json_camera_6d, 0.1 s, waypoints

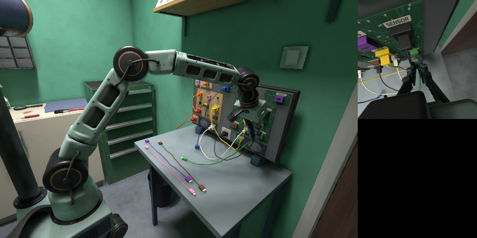R 322 69 695, 39 70 60, 59 31 -75, 12. Base. Camera 488, 2 -93 -37
{"arm": {"position": [0.322, 0.069, 0.695], "rotation": [0.709, -0.640, 0.296, 0.590, 0.309, -0.746], "gripper": 0.012}, "base": [0.000, 0.000, 0.000]}

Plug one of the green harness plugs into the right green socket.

{"arm": {"position": [0.336, 0.066, 0.702], "rotation": [0.709, -0.642, 0.292, 0.588, 0.308, -0.748], "gripper": 0.001}, "base": [0.000, 0.000, -0.001]}
